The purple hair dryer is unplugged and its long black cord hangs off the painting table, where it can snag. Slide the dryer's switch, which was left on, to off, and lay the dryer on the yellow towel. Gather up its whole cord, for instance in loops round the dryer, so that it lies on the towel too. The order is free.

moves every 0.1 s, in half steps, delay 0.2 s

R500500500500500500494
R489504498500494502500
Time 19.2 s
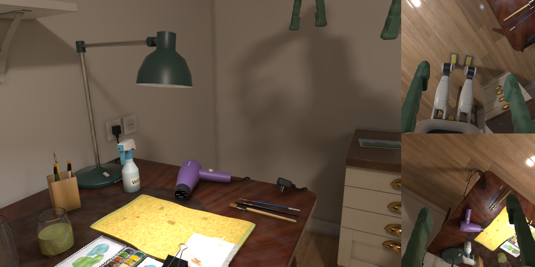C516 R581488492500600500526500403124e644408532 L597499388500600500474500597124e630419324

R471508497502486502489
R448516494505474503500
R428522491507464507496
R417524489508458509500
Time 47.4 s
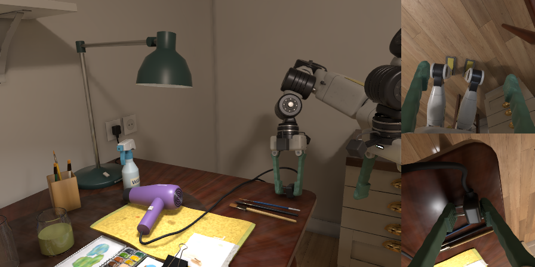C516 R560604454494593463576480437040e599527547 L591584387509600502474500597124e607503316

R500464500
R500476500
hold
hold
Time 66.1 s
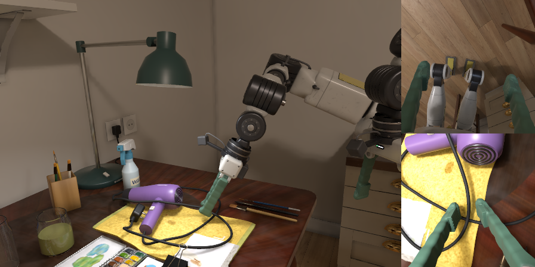C516 R498604431453588498511508599036e563521497 L591584387509600502474500597124e607503316

R504484499
R510472500498500500500
R514460500
R516452501
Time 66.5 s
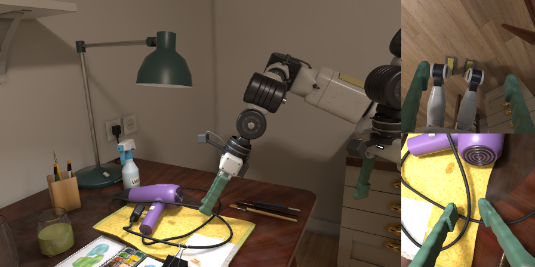C516 R499602431453588498511508599036e564519498 L591584387509600502474500597124e606503316

R516450501e524454498
R513452506500502498500e530448499
R510456515499506496500e529456502
R502474536498512490500e518478509
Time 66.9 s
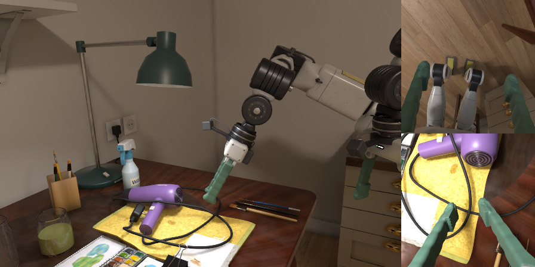C516 R502591431453588497511509599036e569510498 L591584387509600502474500597124e606503316

R493488556498518486503e514486514
R487502573497524482500e508494515
R484506579497526480504e508496511
R483508584497526480500e505496507
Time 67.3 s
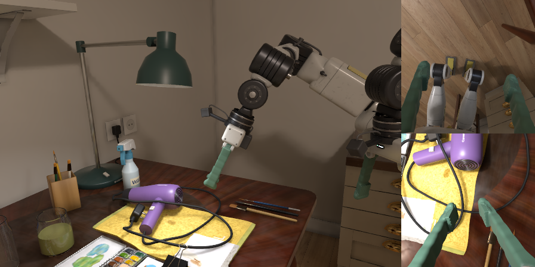C516 R502587440459591500522509597038e572507501 L591584387509600502474500597124e606503316

R483508584497528480500e506492499
R482506580497528480500e504494497
R484508576497526482500e496498490
R486506563498520486500e498496490
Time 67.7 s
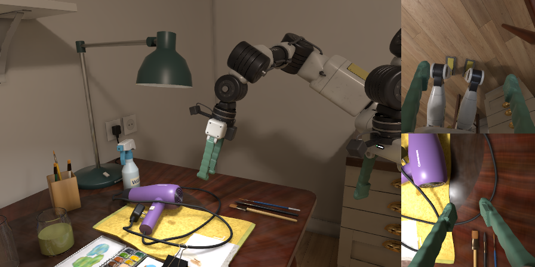C516 R499588458474597504542507590040e573506502 L591584387509600502474500597124e606504316

R489504546498514490500e499498492
R494502523499508496500
hold
R500500500
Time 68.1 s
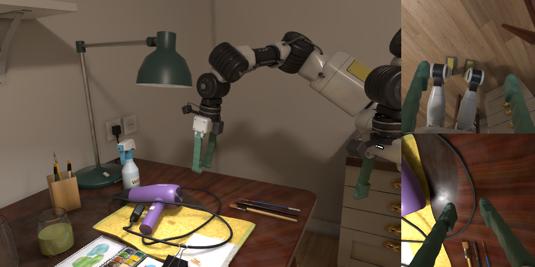C516 R496589470484599505554505584040e573506500 L591584387509600502474500597124e607503316

hold
R500502500500498500497
R495516505500496498500
R488532512500492498496
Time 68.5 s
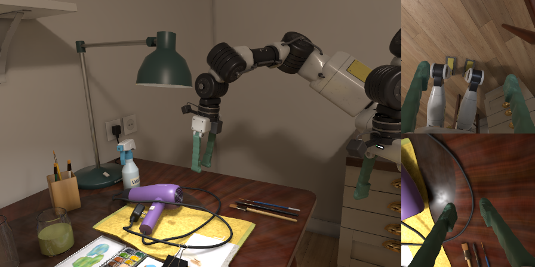C516 R496589470484599505555505584040e573506500 L591584387509600502474500597124e606503316

R480548515499488496500
R479558520499484496500
R480558517499486496500
R484552515497488494500
